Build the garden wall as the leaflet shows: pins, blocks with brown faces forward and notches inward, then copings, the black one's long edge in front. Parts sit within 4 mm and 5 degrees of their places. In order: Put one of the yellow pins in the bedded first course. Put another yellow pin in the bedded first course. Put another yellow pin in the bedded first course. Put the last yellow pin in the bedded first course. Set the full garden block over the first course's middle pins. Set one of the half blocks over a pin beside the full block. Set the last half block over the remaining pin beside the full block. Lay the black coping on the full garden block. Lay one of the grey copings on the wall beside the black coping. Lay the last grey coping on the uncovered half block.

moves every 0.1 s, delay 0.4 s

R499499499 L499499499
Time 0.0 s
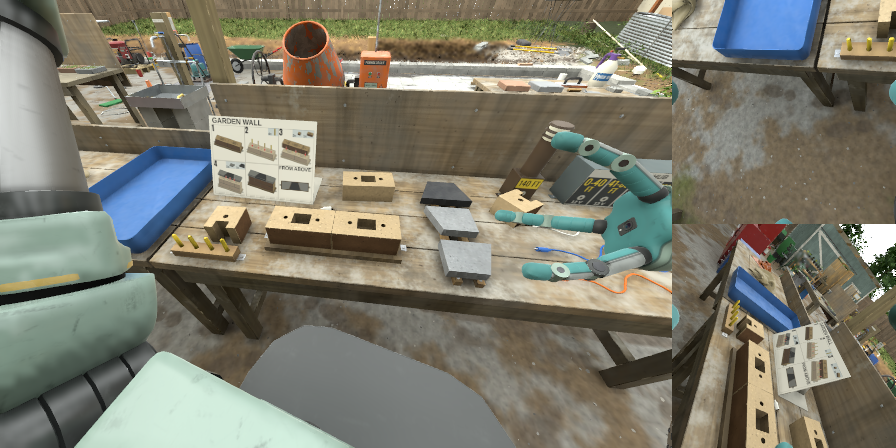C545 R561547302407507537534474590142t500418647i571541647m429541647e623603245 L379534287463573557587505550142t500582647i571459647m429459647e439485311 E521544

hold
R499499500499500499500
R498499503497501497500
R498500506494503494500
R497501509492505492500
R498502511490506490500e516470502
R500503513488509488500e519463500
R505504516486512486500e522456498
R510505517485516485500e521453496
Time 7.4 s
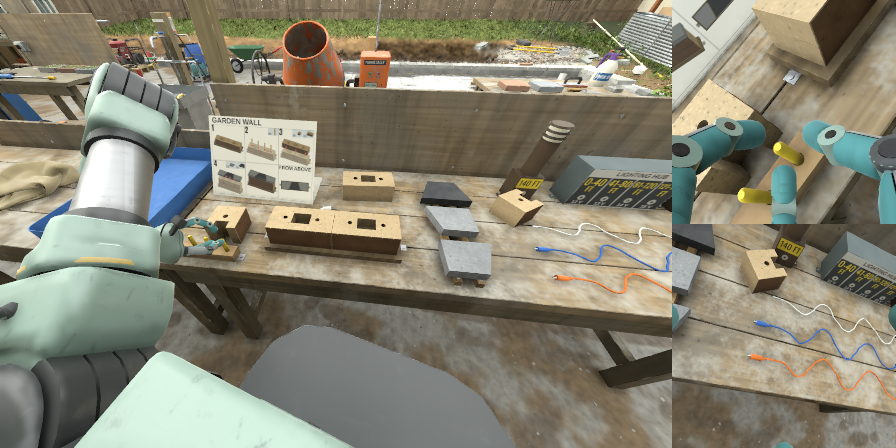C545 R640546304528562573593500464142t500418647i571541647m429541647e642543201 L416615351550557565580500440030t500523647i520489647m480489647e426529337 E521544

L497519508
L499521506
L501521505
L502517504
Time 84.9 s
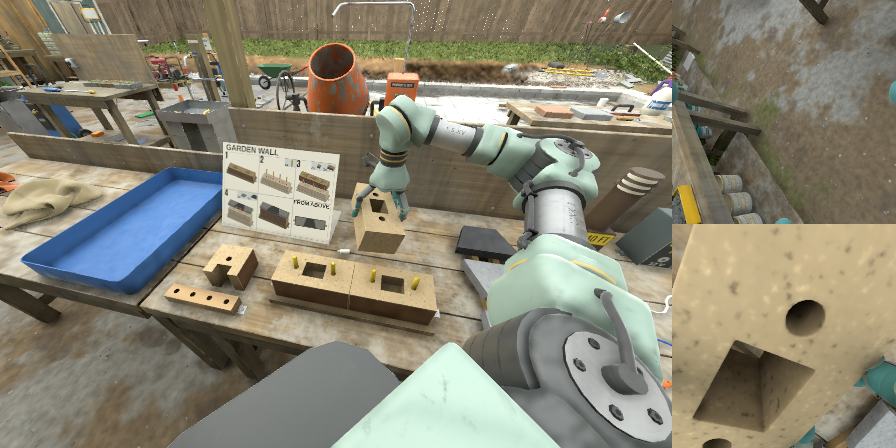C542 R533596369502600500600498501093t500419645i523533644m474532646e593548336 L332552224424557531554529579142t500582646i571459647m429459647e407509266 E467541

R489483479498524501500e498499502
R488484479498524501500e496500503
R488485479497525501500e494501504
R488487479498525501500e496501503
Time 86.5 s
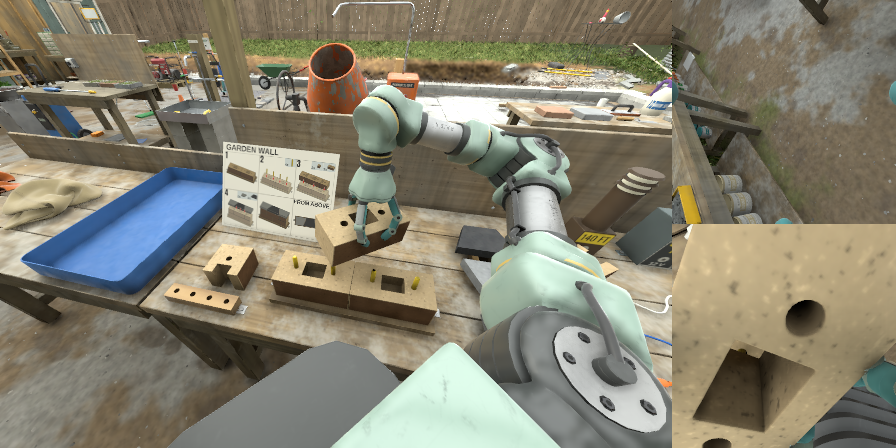C542 R517589342498599486539488409093t500419645i523533644m474532646e585549341 L332552224424557531554529579142t500582646i571459647m429459647e407509267 E467541

R490489482499521498500
R491490483499519498500
R492490486500517498500
R494490487500514498500
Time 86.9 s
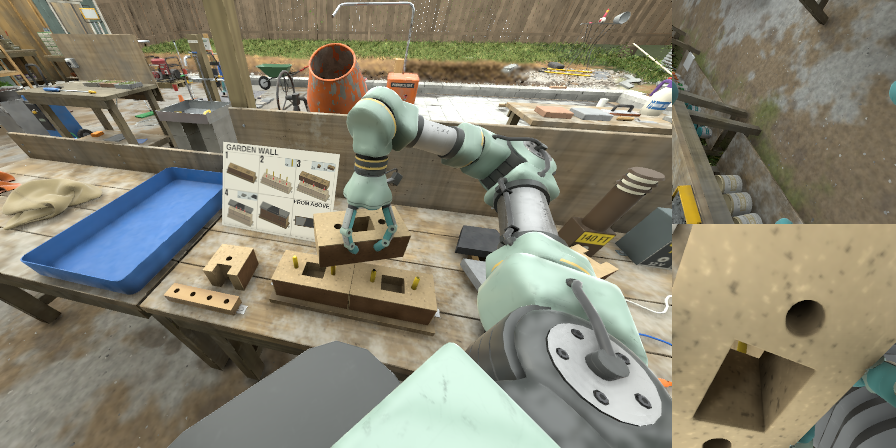C542 R514588336497598483515483403093t500419645i523533644m474532646e583551342 L332552224424557531554529579142t500582646i571459647m429459647e407509267 E467541

R495490490500511498500
R496490492501507499500
R498491494501505499500
hold
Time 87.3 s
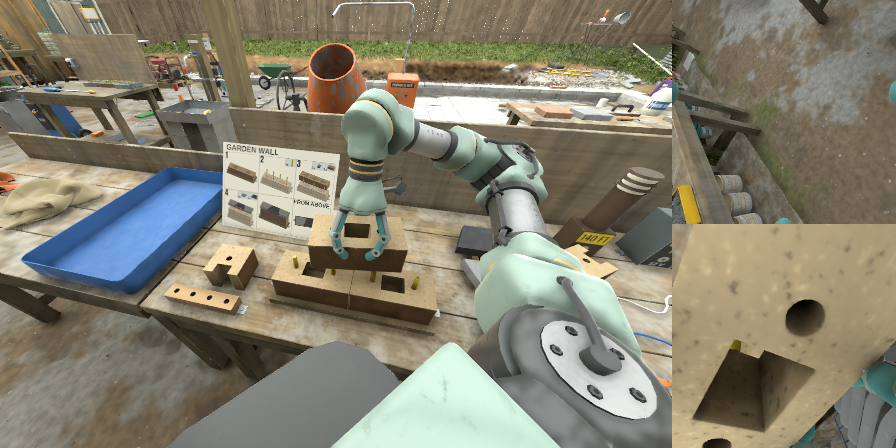C542 R511588330495598480489480403092t500418645i522533644m474532646e579554344 L332552224424557531554529579142t500582646i571459647m429459647e407509267 E467541

R499491497503501499500
hold
hold
R500490499503500499500
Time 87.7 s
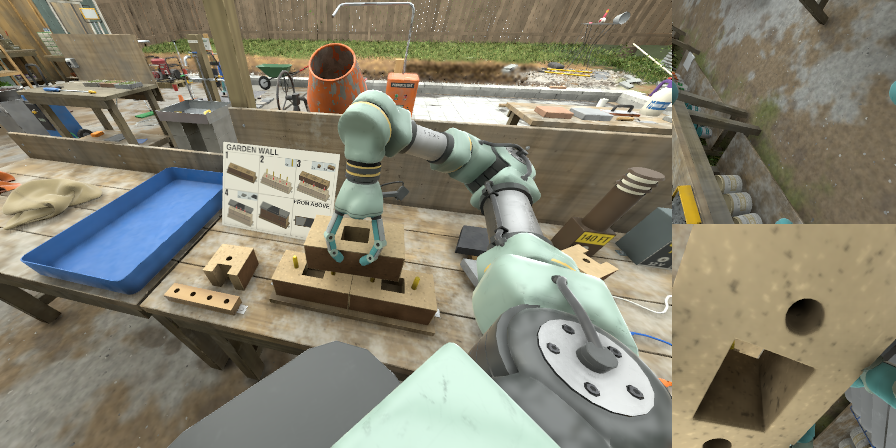C542 R510588328495598479480478404092t500418644i522532644m474532646e578554345 L332552224424557531554529579142t500582646i571459647m429459647e407509267 E467541

hold
hold
R500493498503500500500
R500496497
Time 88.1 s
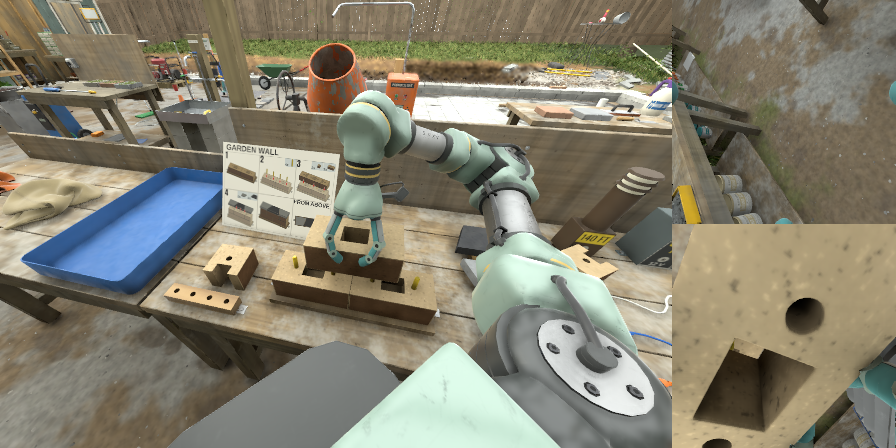C542 R509588328495598480480479404092t500418644i521532644m474532646e577554345 L332552224424557531554529579142t500582646i571459647m429459647e407509267 E467541

R501501497
R501505498502500501500
R502507498
R501508498501500501500
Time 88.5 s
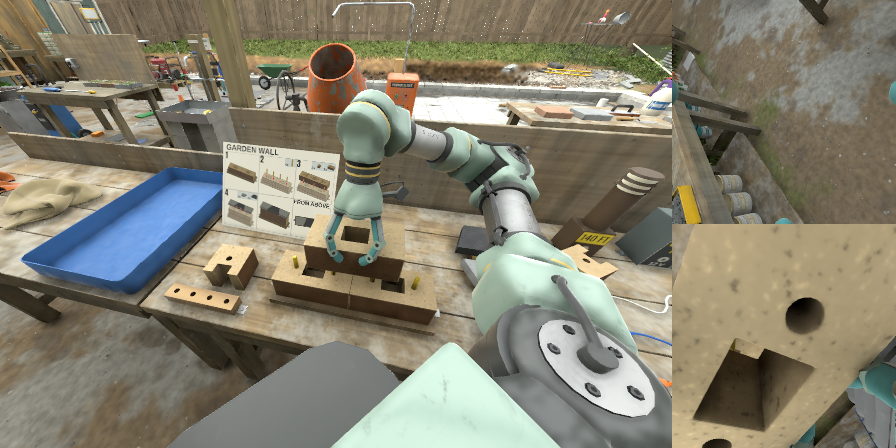C542 R510588328496598481479480404092t500418644i521532644m474532646e578554345 L332552224424557531554529579142t500582646i571459647m429459647e407509267 E467541

R501508498
R500508498
R500510498
R500511498
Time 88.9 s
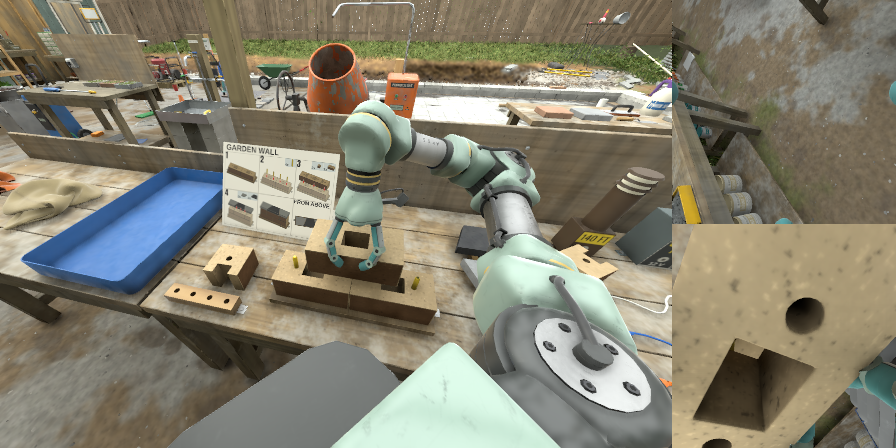C542 R510592328495598481480480404092t500418644i521532644m474532646e579556344 L332552224424557531554529579142t500582646i571459647m429459647e407509267 E467541

R500511498
R500510499
R500508499
R500506499
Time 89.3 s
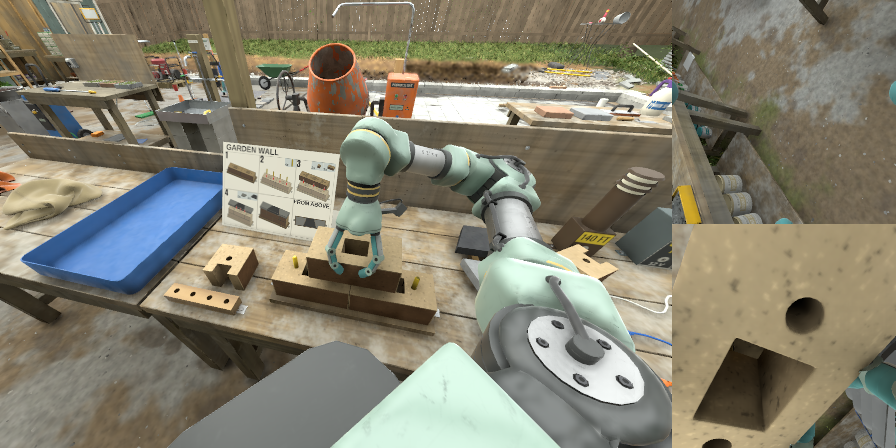C542 R510598328494598480480479404092t500418644i521532644m474532646e580560344 L332552224424557531554529579142t500582646i571459647m429459647e407509267 E467541

R500503498
R500499498
R500499498
hold
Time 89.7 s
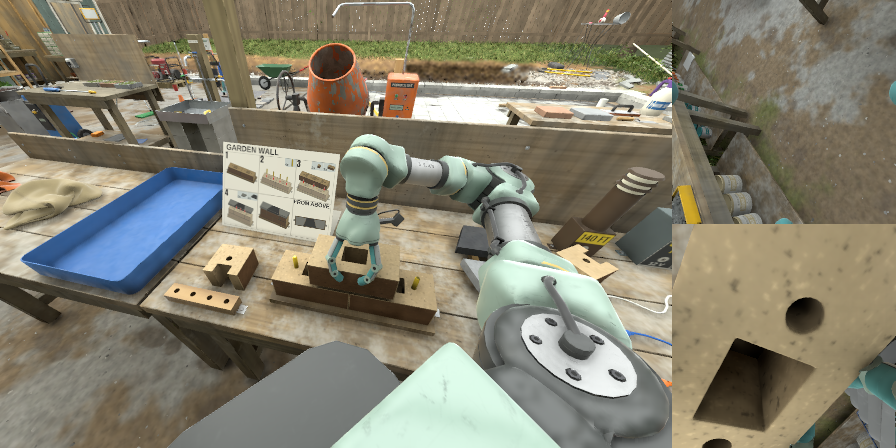C542 R510605328494598480480479404092t500418644i521532644m474532646e581563343 L332552224424557531554529579142t500582646i571459647m429459647e407509267 E467541

hold
hold
hold
Rt500517506i500492499m498497500
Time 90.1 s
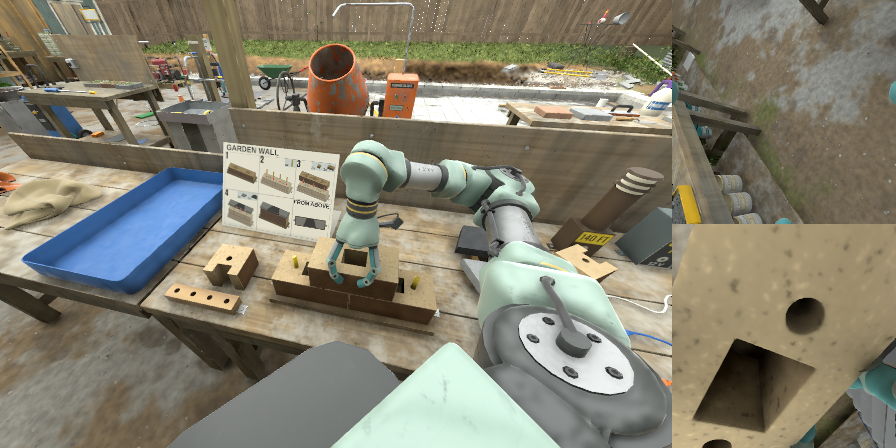C542 R510606329494598480480479404092t500418644i521533644m475532646e582564343 L332552224424557531554529579142t500582646i571459647m429459647e407509267 E467541

Rt500493499i518511502m481511501
Rt500494499i518511502
Rt500493498i522505502m477505500
R499506497499499500500t500491496i522506499m479506498
Rt500490495i517506498m488505499
R500505498t500490494i511507499m494505500
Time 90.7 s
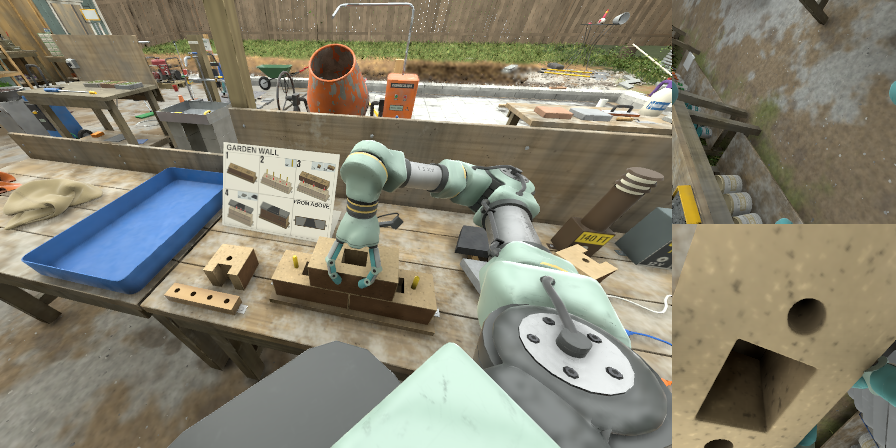C542 R510606329494598481479480404106t500415644i528538645m466538647e582564343 L332552224424557531554529579142t500582646i571459647m429459647e407509268 E467541

Rt500492495i506505500m497504501
Rt500496498i505501501m495501501
Rt500504503i508496501m491498500
Rt500509505i510494501m488497499
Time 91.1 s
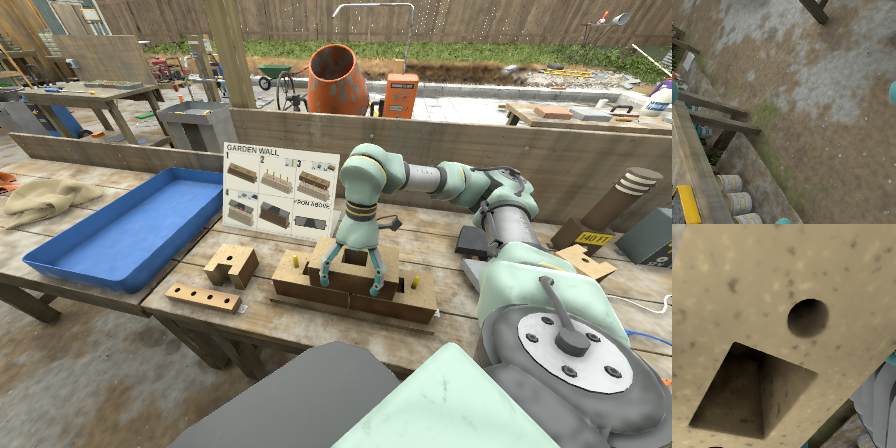C542 R510608329494598480480479404142t500402638i553547645m444546646e582565343 L332552224424557531554529579142t500582646i571459647m429459647e407509268 E467541

Rt500512506i509496500m488498498
Rt500514506i507499500m491500498
Rt500514505i506502499
R500495498i506502498
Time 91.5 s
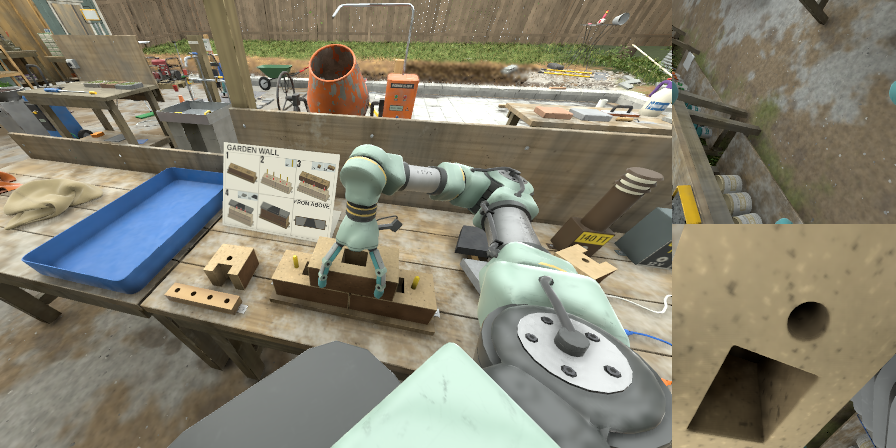C542 R510608329494598480480479404142t500402639i562545646m435545647e582565343 L332552224424557531554529579142t500582646i571459647m429459647e407509268 E467541

R500491498t500502501i507502498
R500484497t500492498
R500477497t500486495i501501500
R499471498t500485493i498500501
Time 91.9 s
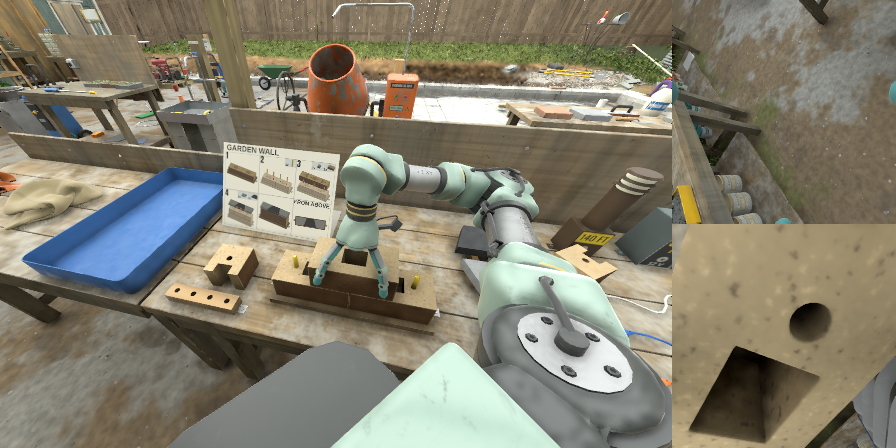C542 R510608329494598480480479404142t500416644i571546645m427545645e582565343 L332552224424557531554529579142t500582646i571459647m429459647e407509268 E467541

R499467499t500493496i498499501
R496468501t500503501i500497501m499499500
R491470503501500500500t500507503
R478477507502500500500t500506503m499499500
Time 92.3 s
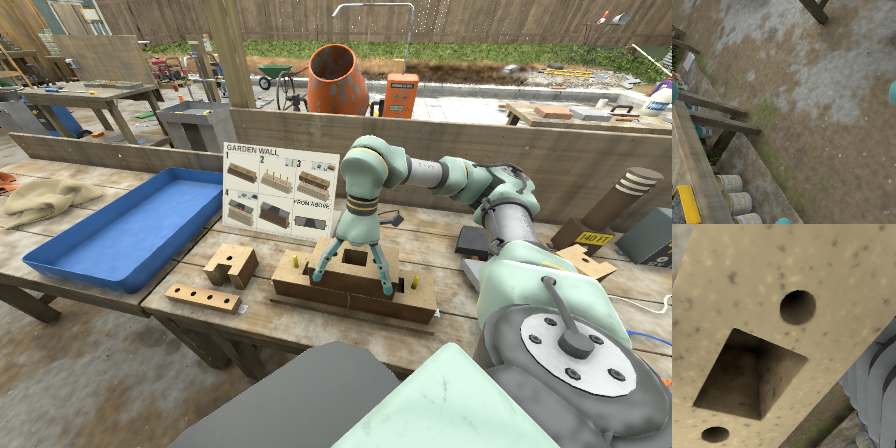C542 R510602328494598480480479404142t500403640i575547644m426545645e581562344 L332552224424557531554529579142t500582646i571459647m429459647e407509268 E467541

R465485511503500499500i500499500m499499500
R450495516503500499500t500502501
R441502519504500499500
R435506521504499499500
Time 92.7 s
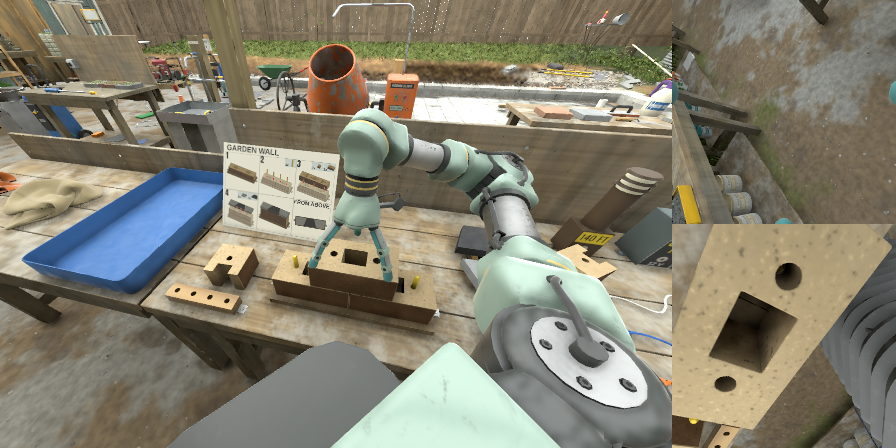C542 R507592330494598481480480404142t500407641i575544645m425544645e577557346 L332552224424557531554529579142t500582646i571459647m429459647e407510268 E467541

R434507521505499499500
R435508521505499499500
R436511521505500499500
R437516521505500500500
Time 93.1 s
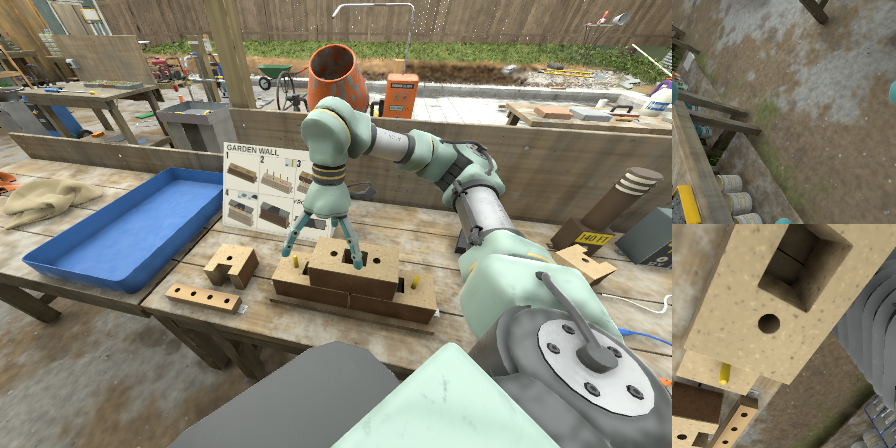C542 R489592336496599484480484403142t500409642i575544645m425544645e558555351 L332552225424557531554529579142t500582646i571459647m429459647e408510268 E467541

R438521521505500500500
R439525520505499500500
R440528520505499499500
R440530520505499499500
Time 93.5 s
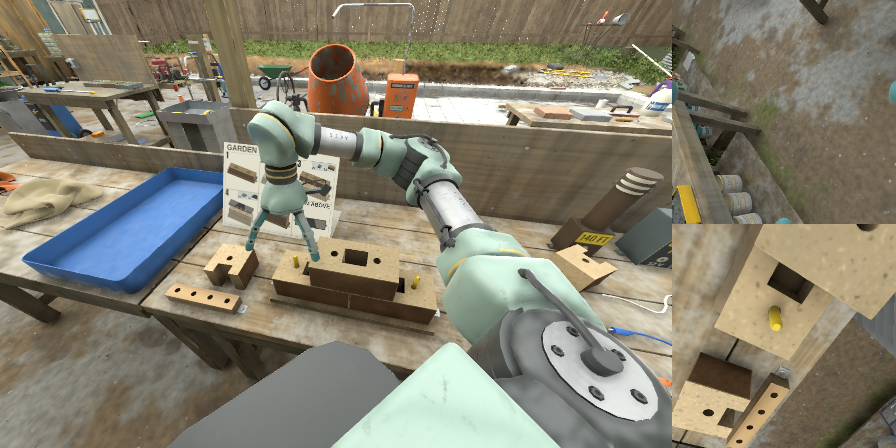C542 R467595344498599489481489403142t500409642i575544645m425544645e537553352 L333552224424557531554529579142t500582646i571459647m429459647e408509268 E467541

R441530520505499499500
R445528519505500500500
R451525517504500500500
R463519513503500501500
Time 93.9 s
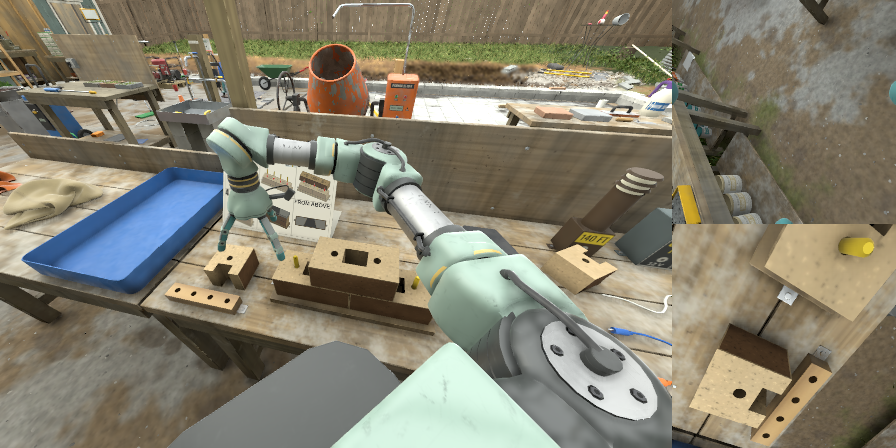C542 R449603350499600493482493402142t500409642i575544645m425544645e522554350 L333552224424557531554529579142t500582646i571459647m429459647e408509268 E467541

R475513509
R487506505502500501500
R496502502
hold
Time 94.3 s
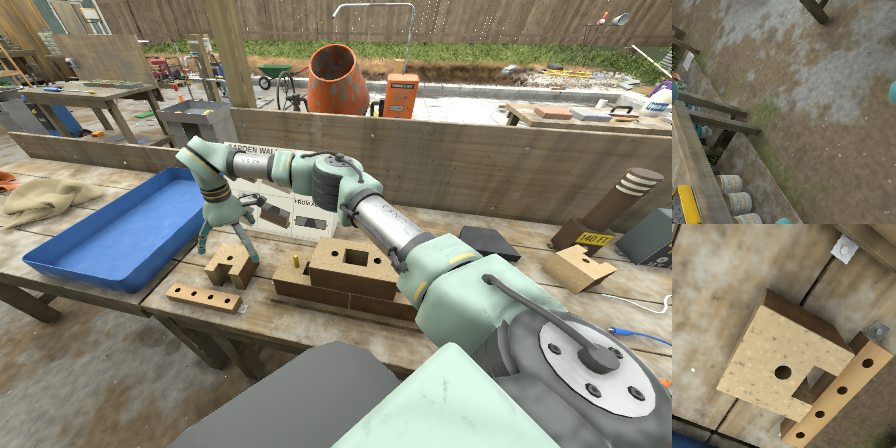C542 R431613357501600498482498402142t500409642i575544645m425544645e502557342 L333552224424557531554529579142t500582646i571459647m429459647e408509268 E467541

hold
R502499499
hold
hold
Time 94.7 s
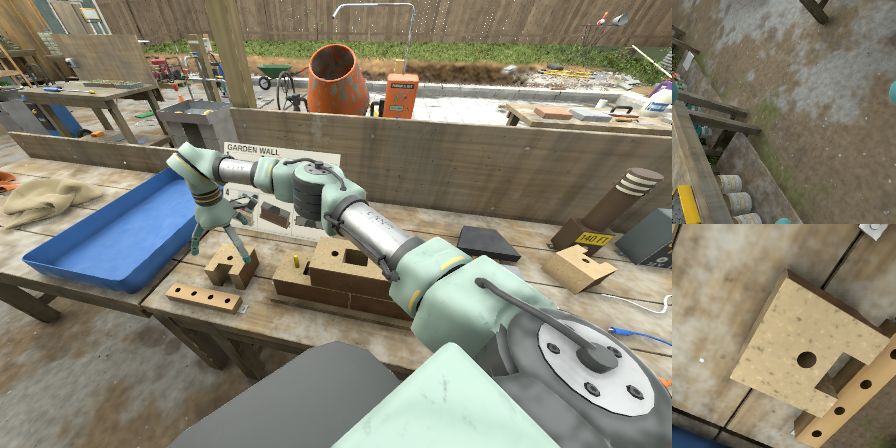C542 R425616359500600500482500402142t500409642i575544645m425544645e493558337 L333552224424557531554529579142t500582646i571459647m429459647e408509268 E467541

R503499499
hold
R503499500
hold
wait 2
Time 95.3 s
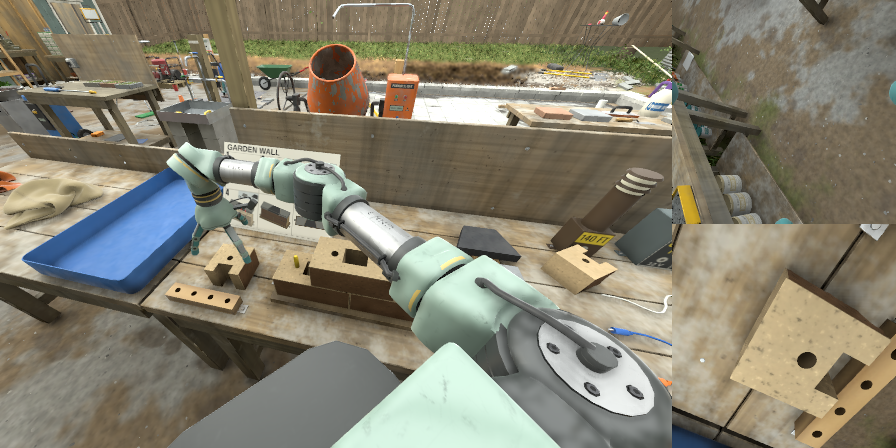C542 R426616359500600500482500402142t500409642i575544645m425544645e494558338 L333552224424557531554529579142t500582646i571459647m429459647e408509268 E467541

Rt500499499i496497502m504497502
Rt500509504
hold
Rt500512505
Rt500508503
Rt500507502m501500500
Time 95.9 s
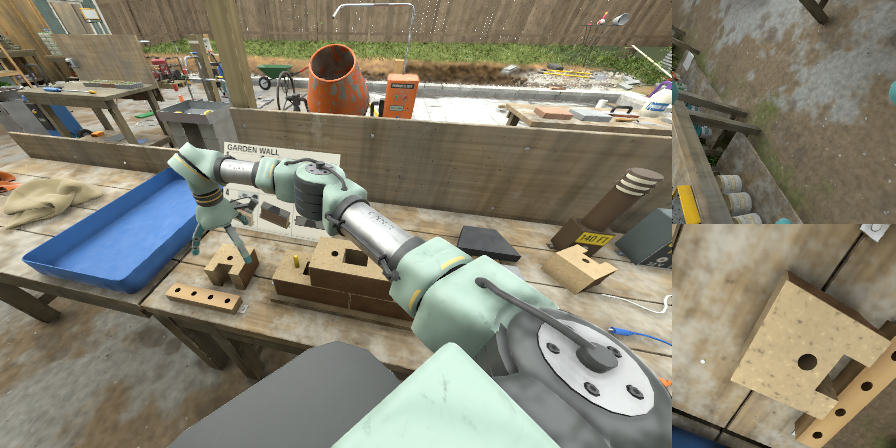C542 R426616359500600500482500402142t500409642i573543646m426543646e493558338 L333552224424557531554529579142t500582646i571459647m429459647e408509268 E467541

Rt500507502
Rt500507501
Rt500506501
Rt500506500
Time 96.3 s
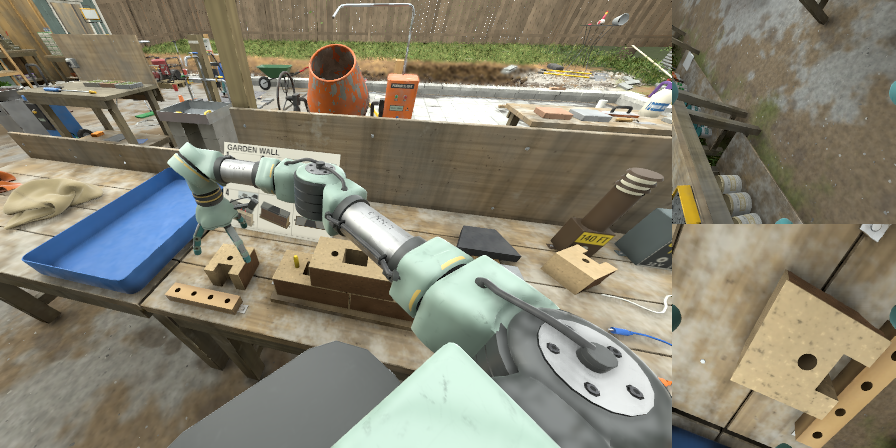C542 R426616359500600500482500402142t500422647i571541647m428541647e493558338 L333552224424557531554529579142t500582646i571459647m429459647e408509268 E467541

Rt500506500
Rt500506500
Rt500506500
R502499499t500506500
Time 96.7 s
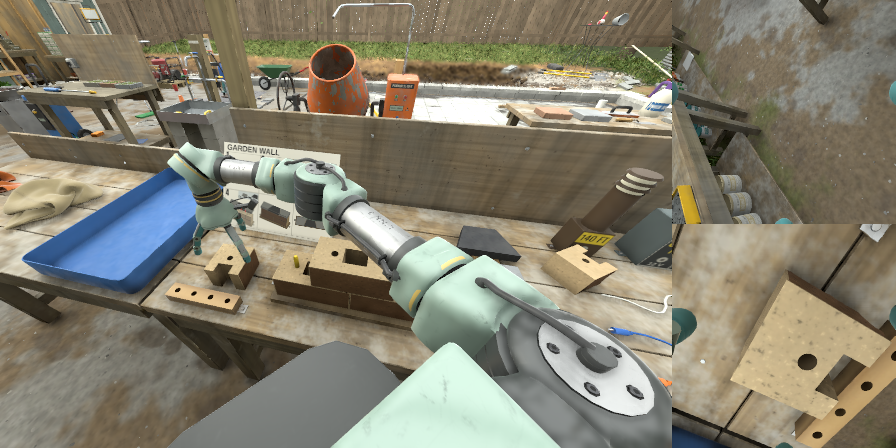C542 R426616359500600500482500402140t500429649i571541647m429541647e493558338 L333552224424557531554529579142t500582646i571459647m429459647e408509268 E467541

R502503499t500506499
R503508499t500506499
R503517500500499500500t500506499
R502525500t500506499
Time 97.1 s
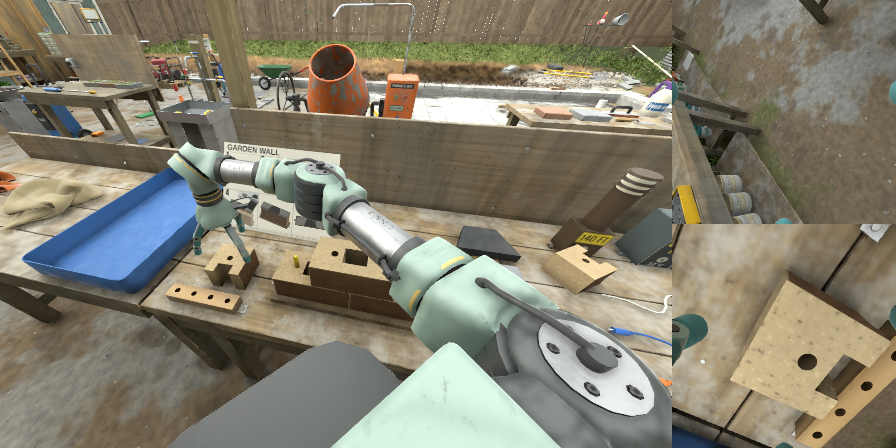C542 R426616359500600500482500402136t500437649i571541647m429541647e493558338 L333552224424557531554529579142t500582646i571459647m429459647e408509268 E467541

R502530500t500506498
R502529499t500506498
R502522500t500505498
R502514499
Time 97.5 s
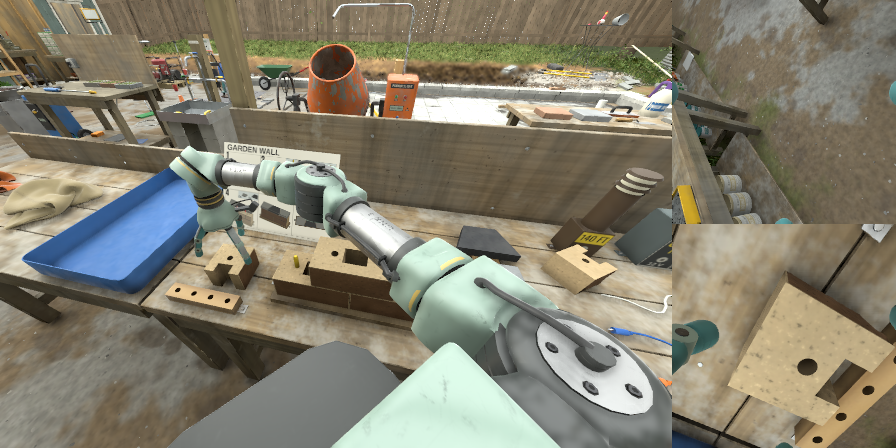C542 R426619359500600500483500402130t500445648i571541647m429541647e494561338 L333552224424557531554529579142t500582646i571459647m429459647e408509268 E467541

hold
hold
Rt500499501
hold
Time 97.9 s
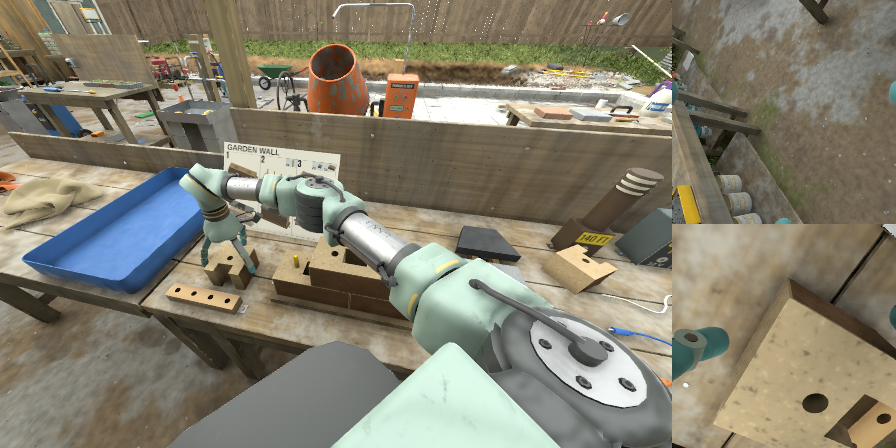C542 R426629359500600500483500401125t500453645i571541647m429541647e493567337 L333552224424557531554529579142t500582646i571459647m429459647e408509268 E467541

hold
Rt500491501i493496500m507496500
Rt500494501i490494500m510494500
Ri490494500m510494500
Rt500499500i491495500m509495500
Rt500498500i491494500m510494500
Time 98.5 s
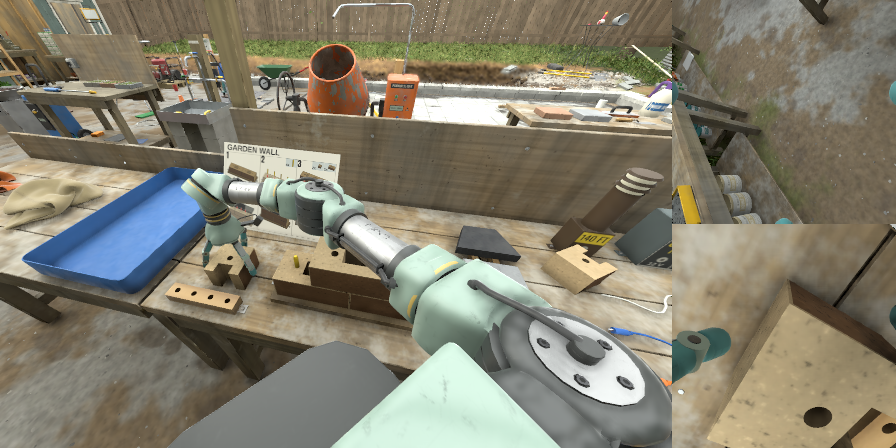C542 R426630359500600500483500401123t500451646i569540647m431540647e493567337 L333552224424557531554529579142t500582646i571459647m429459647e408509268 E467541

Rt500489500i491494500m510494500
Rt500489500i501500500m500500499
R502499500t500501500i490495501m510495501
Rt500518500i474486500m526486500
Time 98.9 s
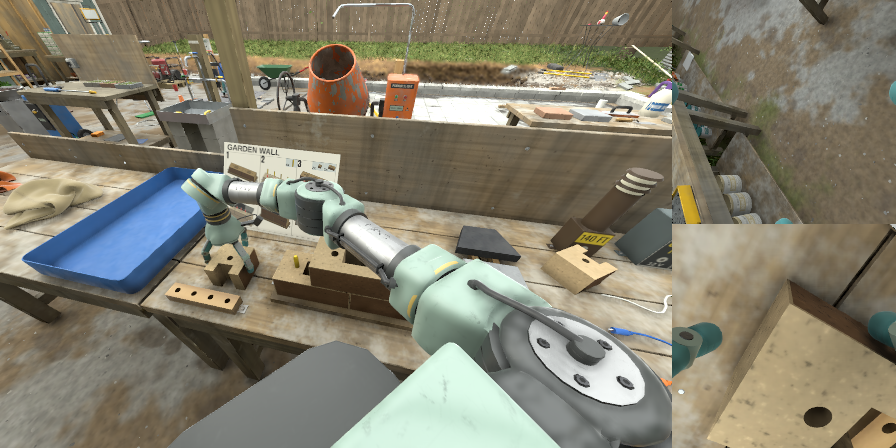C542 R426630359500600500483500401108t500446647i557533647m443533647e493567337 L333552224424557531554529579142t500582646i571459647m429459647e408509268 E467541

Rt500532496i458477493m542477494
Rt500528496i455476491m545476492
hold
Rt500510498
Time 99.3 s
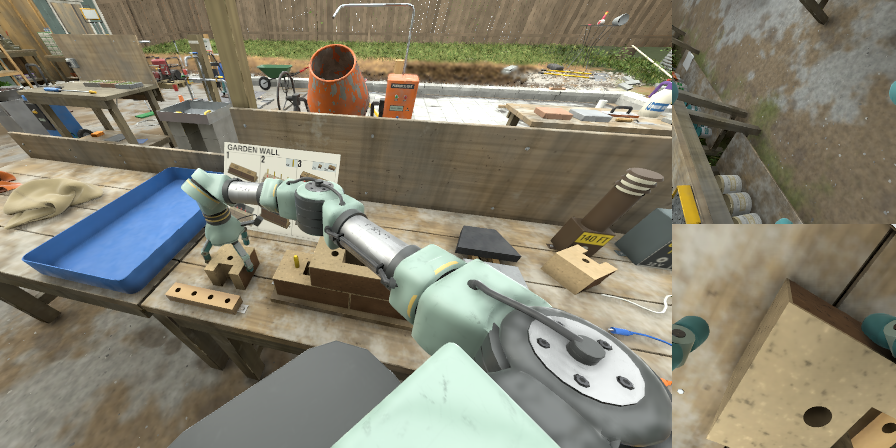C542 R426630359500600500483500401106t500444647i555530647m444531647e493567337 L333552224424557531554529579142t500582646i571459647m429459647e408509268 E467541

hold
hold
Ri455483491
hold
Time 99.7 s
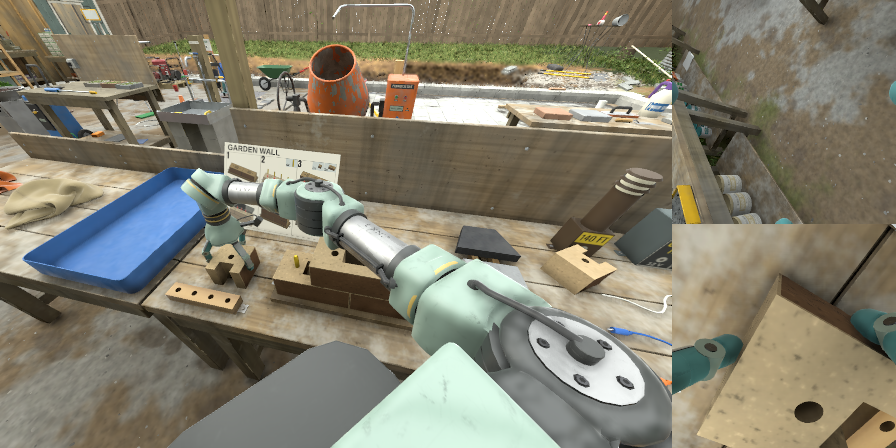C541 R426630359500600499483499401089t500461646i555524647m445524647e493567337 L333552224424557531554529579142t500582646i571459647m429459647e408509268 E467541

hold
R502497502
R502495502
R502489501
R502482500i455484491m545483491
R502471500m545484491
R502459498t500512497m545486491
R502450498i456486491
